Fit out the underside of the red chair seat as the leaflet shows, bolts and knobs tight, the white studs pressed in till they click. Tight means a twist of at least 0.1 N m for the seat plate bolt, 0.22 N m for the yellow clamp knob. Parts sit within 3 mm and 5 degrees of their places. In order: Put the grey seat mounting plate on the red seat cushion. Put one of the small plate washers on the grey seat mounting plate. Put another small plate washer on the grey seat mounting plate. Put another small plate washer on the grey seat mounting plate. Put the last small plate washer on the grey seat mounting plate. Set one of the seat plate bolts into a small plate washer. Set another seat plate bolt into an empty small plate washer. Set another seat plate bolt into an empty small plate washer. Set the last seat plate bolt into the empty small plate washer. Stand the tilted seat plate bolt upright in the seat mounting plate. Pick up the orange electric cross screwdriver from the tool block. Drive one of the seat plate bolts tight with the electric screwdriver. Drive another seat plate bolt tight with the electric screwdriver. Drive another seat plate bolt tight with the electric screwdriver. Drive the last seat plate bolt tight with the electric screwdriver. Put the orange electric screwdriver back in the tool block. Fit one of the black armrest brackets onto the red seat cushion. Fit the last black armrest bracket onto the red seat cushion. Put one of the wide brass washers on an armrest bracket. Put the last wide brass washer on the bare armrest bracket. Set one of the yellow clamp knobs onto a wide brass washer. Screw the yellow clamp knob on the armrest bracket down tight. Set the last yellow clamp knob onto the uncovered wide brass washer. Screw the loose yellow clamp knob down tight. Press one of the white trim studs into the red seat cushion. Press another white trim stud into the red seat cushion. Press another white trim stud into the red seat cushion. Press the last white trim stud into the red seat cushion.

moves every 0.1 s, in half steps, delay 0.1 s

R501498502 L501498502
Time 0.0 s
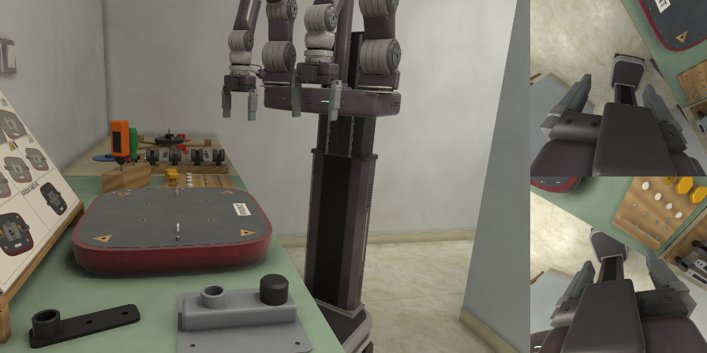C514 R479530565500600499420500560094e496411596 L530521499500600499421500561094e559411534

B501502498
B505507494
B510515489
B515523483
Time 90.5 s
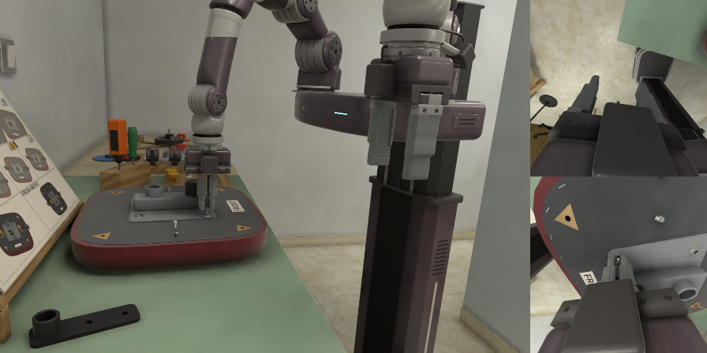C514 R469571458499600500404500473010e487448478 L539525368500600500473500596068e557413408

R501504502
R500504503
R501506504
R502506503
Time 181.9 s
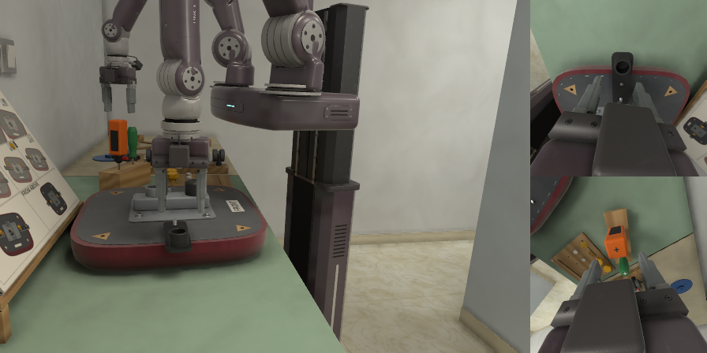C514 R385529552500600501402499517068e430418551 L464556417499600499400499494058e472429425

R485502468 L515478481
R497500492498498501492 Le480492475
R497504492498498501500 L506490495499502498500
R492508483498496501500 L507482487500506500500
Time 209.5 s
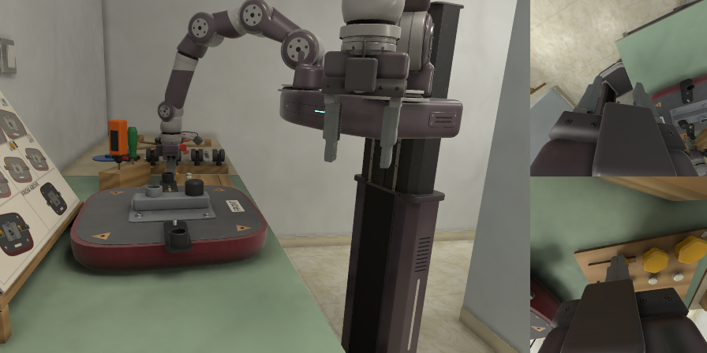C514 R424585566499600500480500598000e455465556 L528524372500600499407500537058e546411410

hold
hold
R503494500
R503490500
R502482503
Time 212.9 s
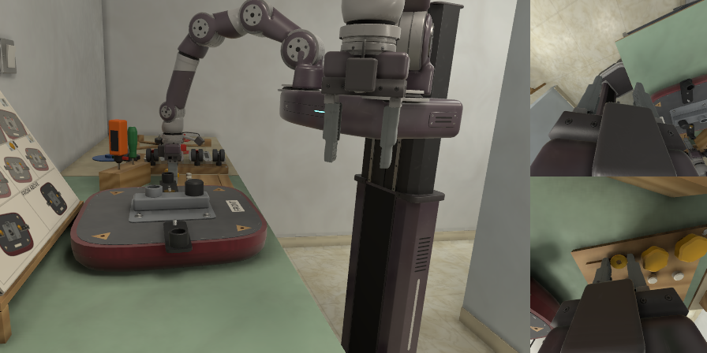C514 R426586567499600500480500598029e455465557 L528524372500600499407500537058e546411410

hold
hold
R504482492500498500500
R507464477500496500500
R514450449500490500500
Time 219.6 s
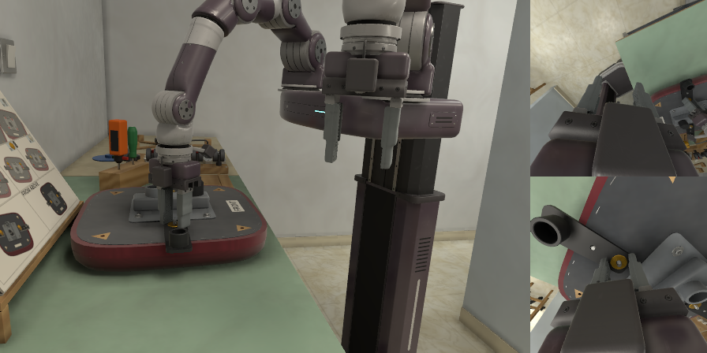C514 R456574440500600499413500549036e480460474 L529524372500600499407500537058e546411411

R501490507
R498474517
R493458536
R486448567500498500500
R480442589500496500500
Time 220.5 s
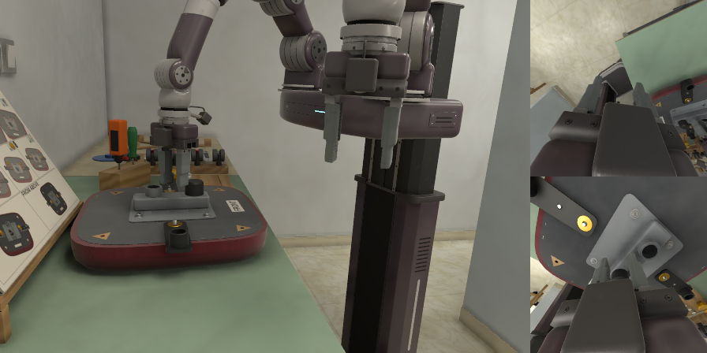C514 R450557464499600498411500546036e477440490 L529524372500600499407500537058e546411411

R473498625503496500500
R471508626502496499514
R472514623502494499500
R473518625503494500500
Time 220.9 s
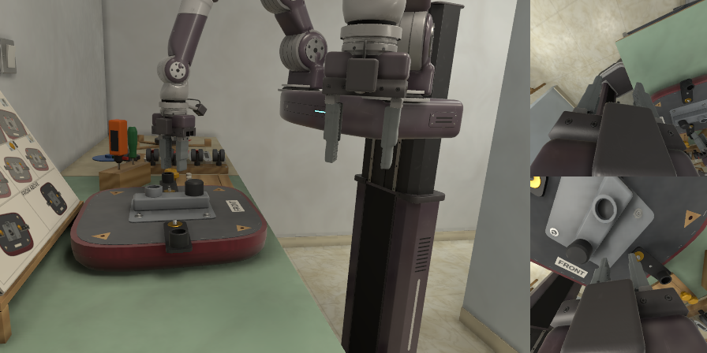C514 R443556493500600499410500543050e470436509 L529524372500600499407500537058e546411410

R473520625501494502500
R473520625501496502500
R473520625501496502500
R473520625503494500500
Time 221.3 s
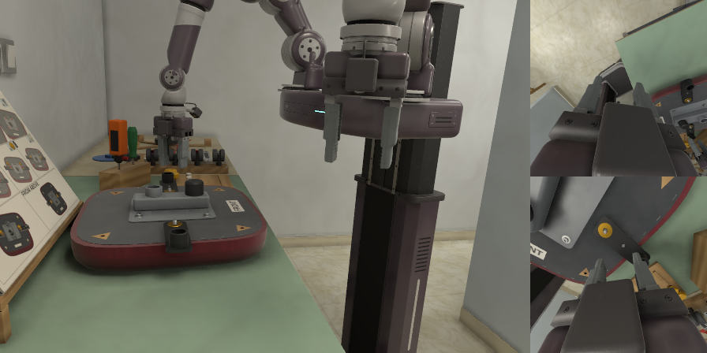C514 R437561519499600499408500539050e464439526 L528524372500600499407500537058e546411410

R473522625503494500500
R472524623503494500500
R472526623
R473526625503496500500
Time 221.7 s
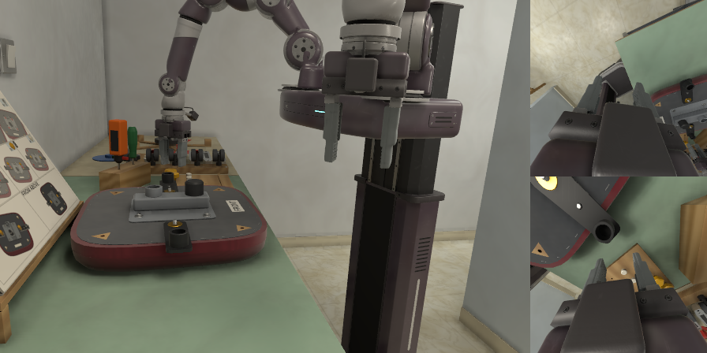C514 R431565542500600499407500536050e461444540 L528524372500600499407500537058e546411410

R474526624501494502500
R474526616502494503500
R477524607
R483520582503498500500
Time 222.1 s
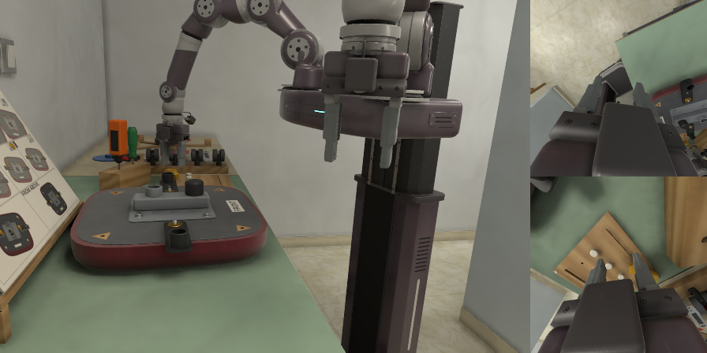C514 R425571568499600499405500532050e459453557 L528524372500600499407500537058e546411410

R489520554
R495518529503498500500
R499514511
R501508502
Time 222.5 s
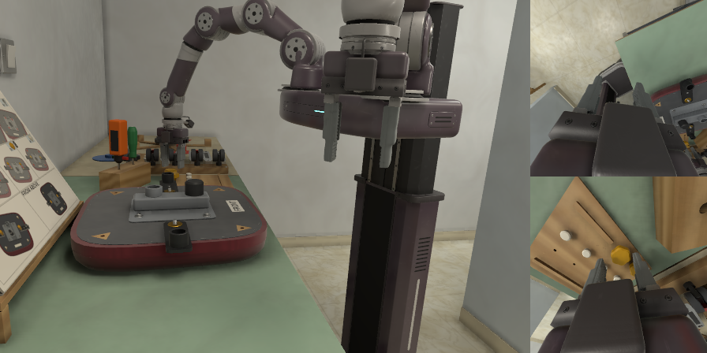C514 R423576581500600500405500531050e459460564 L528524372500600499407500537058e546411410

hold
hold
hold
R500514503
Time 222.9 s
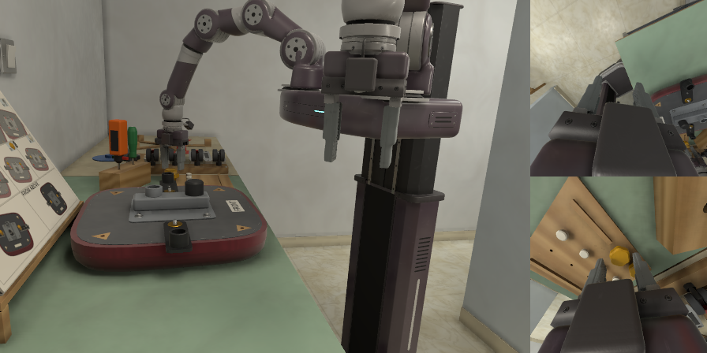C514 R423577581499600500405499531050e458461564 L528524372500600499407500537058e546411410

R499528506
R501534504
R500528503
R503516500
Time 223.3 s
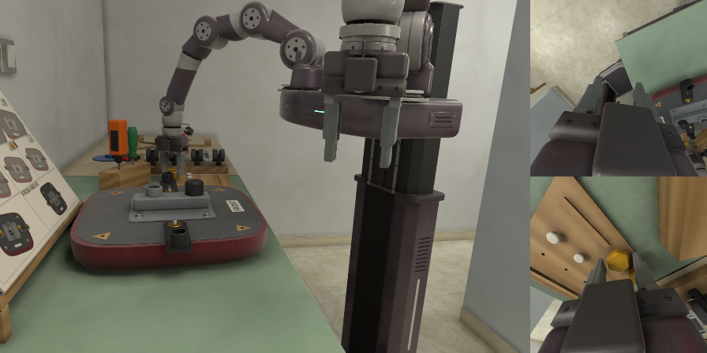C514 R422583582500600500405500531050e458466565 L528524372500600499407501537058e546411410

hold
hold
hold
R500498500500500500493
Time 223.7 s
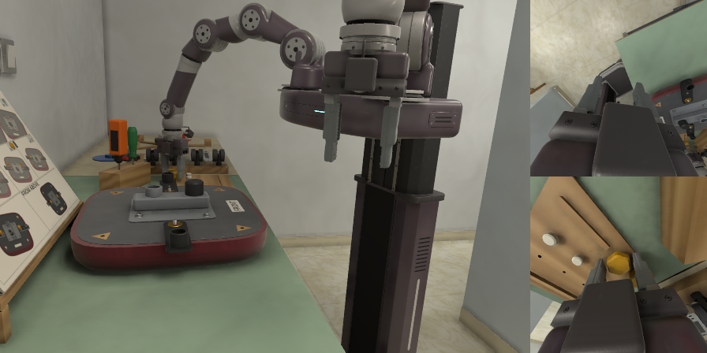C514 R422584582499600500405499531050e457468565 L528524372500600499407500537058e546411410

hold
hold
R503498500500500500493
hold
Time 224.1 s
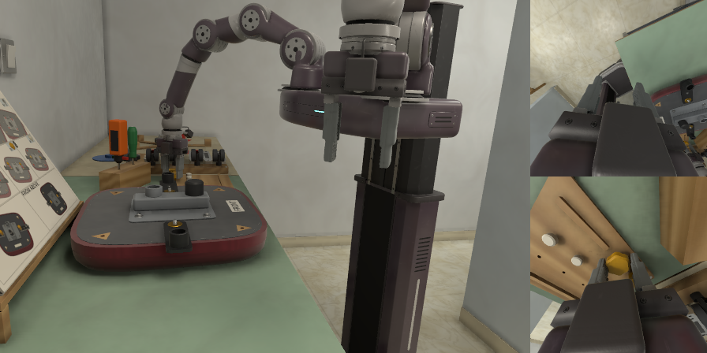C514 R422585582500600500405499531040e457468565 L528524372500600499407501537058e546411410

R503498500500500503493
hold
R502498499500500500500
hold
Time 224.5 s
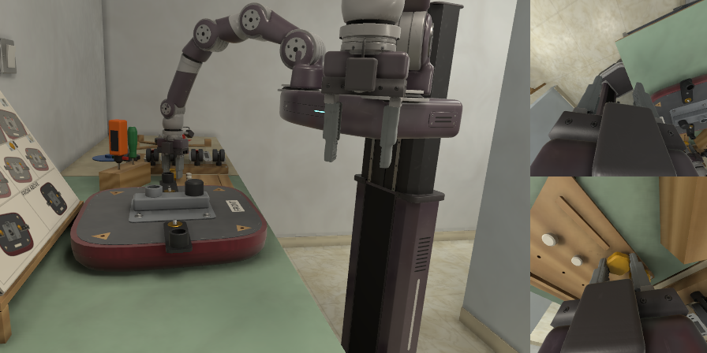C514 R422585582499600500405499531039e457468565 L528524372500600499407501537058e546411410

hold
hold
R504478495
R505458484500496500500
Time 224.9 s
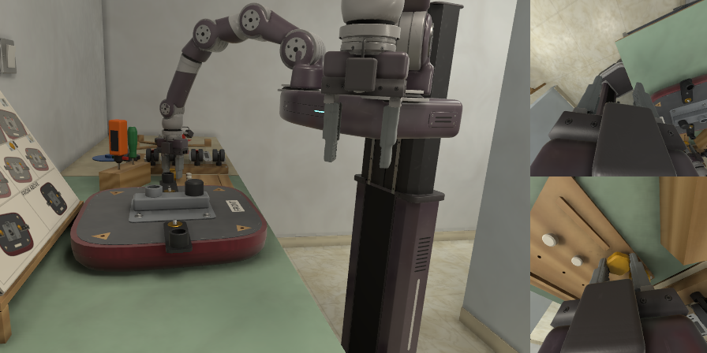C514 R422583581499600500405499531039e457466565 L528524372500600499407501537058e546411410

R510452457500476500500
R517456431500452500500
R520454408500438500500
R525450395499432498500
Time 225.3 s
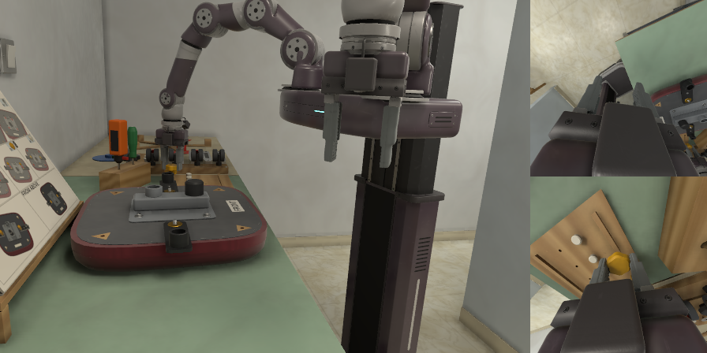C514 R425573568498600501400498501039e458454556 L528524372500600499407501537058e546411410

R525448389499428498500
R525450389499428498500
R525456392499428498500
R525464395499430498500
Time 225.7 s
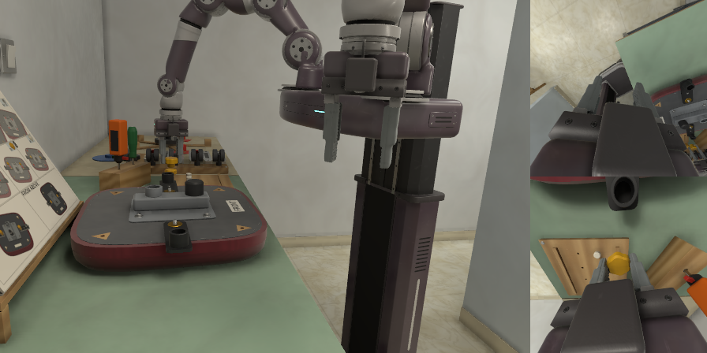C514 R429563544498600501413499450039e461442540 L528524372500600499407501537058e546411411

R523476393499430498500
R523488389499430498500
R522496392497430500500
R523502396497430500500
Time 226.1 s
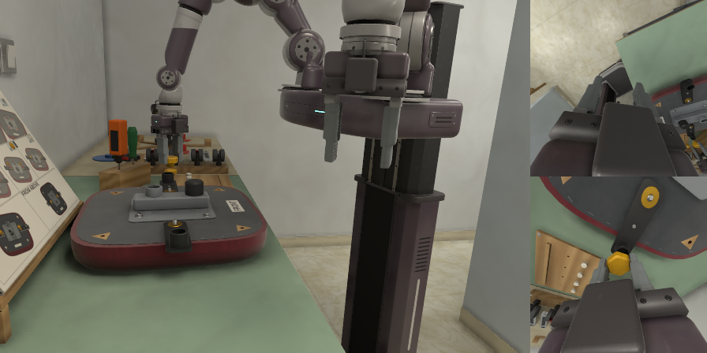C514 R434560521499600501449500414039e464438524 L528524372500600499407501537058e546411411

R522510402499436498500
R520520408499444498500
R515524435497460500500
R509522463497476500500
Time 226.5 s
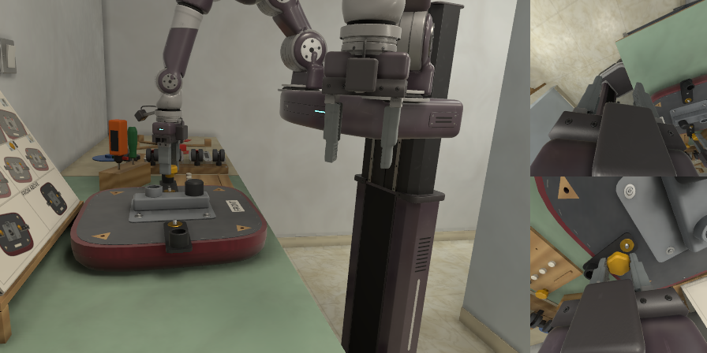C514 R438563503499600501485501401039e465440514 L528524372500600499407500537058e546411411

R505518486
R502512499
R501506502
hold
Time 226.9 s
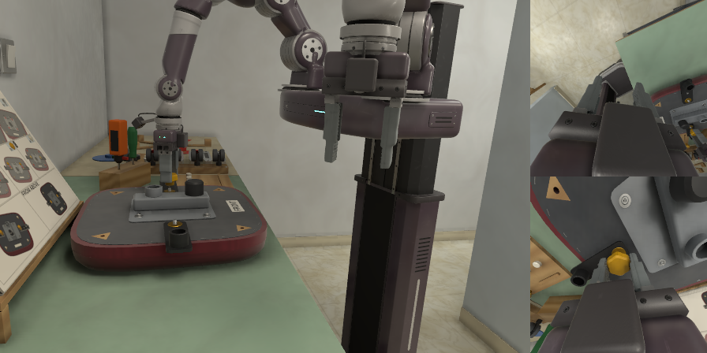C514 R438566500499600500491500400039e464444510 L528524372500600499407500537058e546411411

hold
hold
R500504503500498500500
R500510503
hold
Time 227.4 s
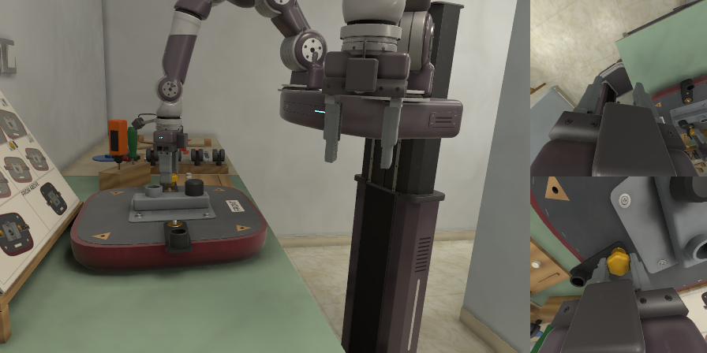C514 R438567500499600500492500400039e464445510 L529524372500600499407500537058e546411411

R502502503
hold
hold
hold
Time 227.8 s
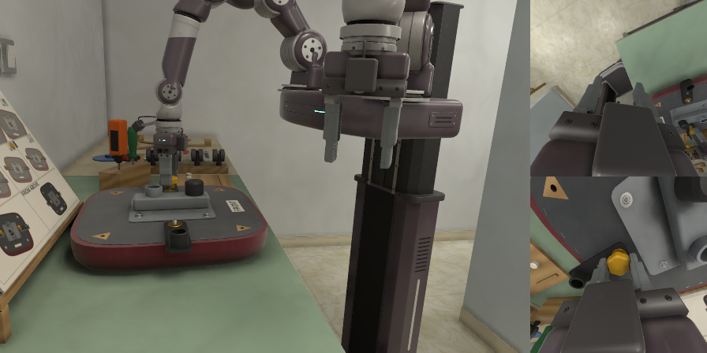C514 R438568500499600500492500400039e464446510 L529524372500600499407500537058e546411411

R501500502
R501504502
R501504502
R501504502
R501504502
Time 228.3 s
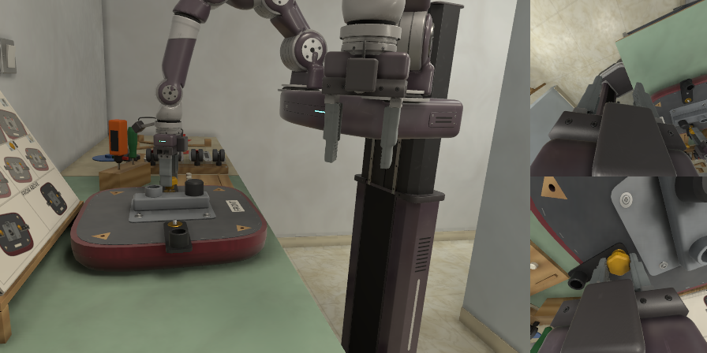C514 R438569500499600500492500400039e463446510 L528524372500600499407500537058e546411411

R501504502
hold
hold
hold
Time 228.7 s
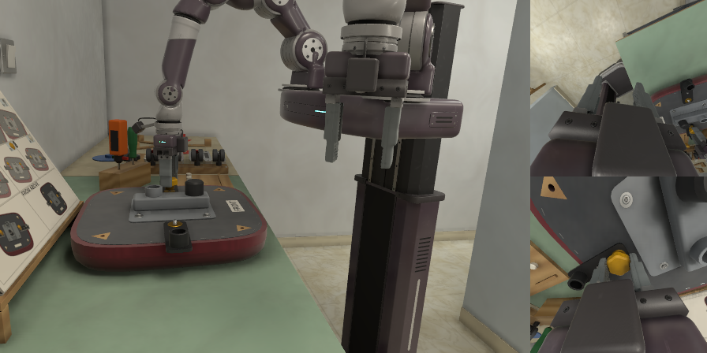C514 R438569500499600500492500400039e463447510 L529524372500600499407500537058e546411410

hold
hold
R501504502498550501500
R501504502498600501500
R501504502500620500500
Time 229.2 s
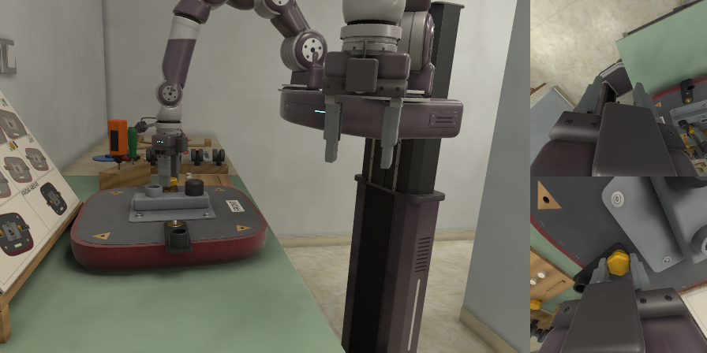C514 R438569500499600500468500405039e463446510 L529524372500600499407500537058e546411410

R501504502500622500500
R501504502498622501500
R500504500498622501500
R500504500498622501500
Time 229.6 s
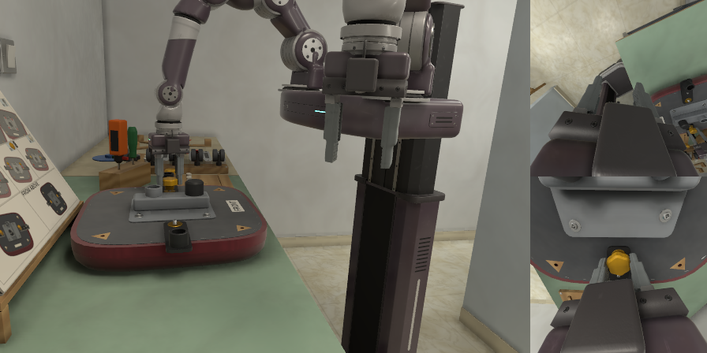C514 R438569501499600500403499476039e463447510 L529524372500600499407500537058e546411410

R500504500498622501500
R500504500498620501500
R500504500498622501500
R500504500500622500500
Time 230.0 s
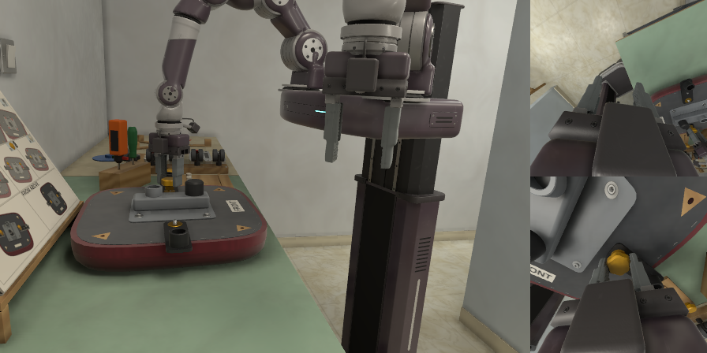C514 R438569500499600500414500552039e463447510 L529524372500600499407500537058e546411410

R500504500500622500500
R498504501500622503500
R498502501500622503500
R498502501500620500500
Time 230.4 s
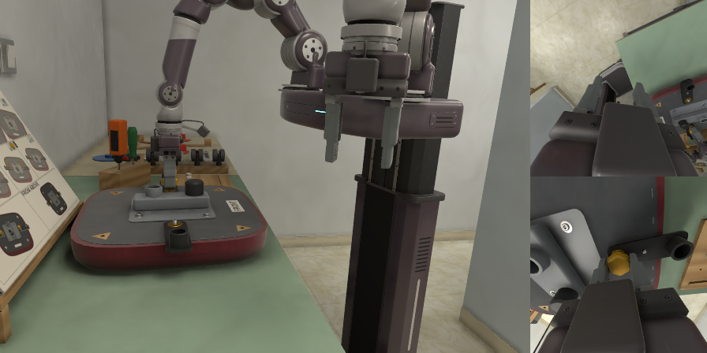C514 R438569500499600500498500600039e463447510 L529524372500600499407500537058e546411410

R498502501500622500500
R498502501500622500500
R498502501500622500500
R500502503500622500500
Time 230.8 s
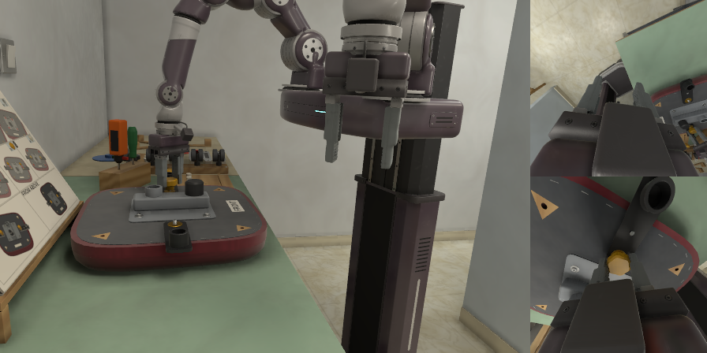C514 R438569500499600500577501564039e463447510 L529524372500600499407500537058e546411410

R500502503500620500500
R500502503500622500500
R500502503500622500500
R500502503500620500500
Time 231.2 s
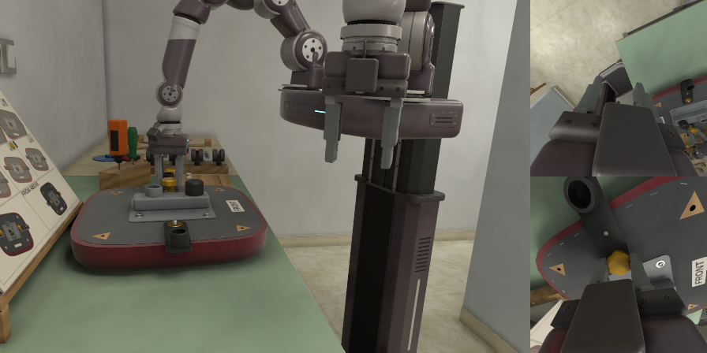C514 R438569500499600500598501480039e463447510 L529524372500600499407500537058e546411410

R500502503500614500500
R500502503500572500500
hold
R501502502500506500500
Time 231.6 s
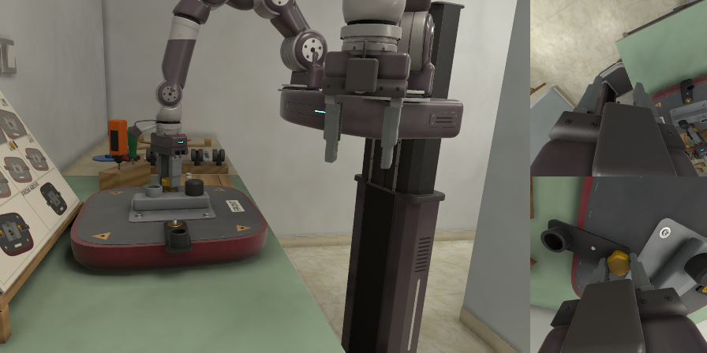C514 R438569500499600500574500433039e463447510 L529524372500600499407500537058e546411410

hold
hold
R501498502
hold
hold
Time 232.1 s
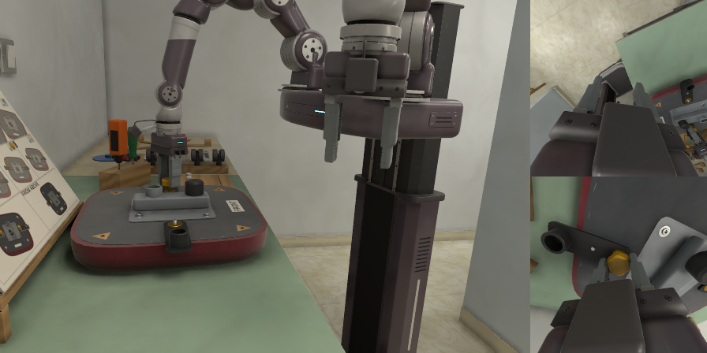C514 R438569500499600500573500432039e463447510 L528524372500600499407500537058e546411411

hold
R501498502500500500510
R501498502500500500508
hold
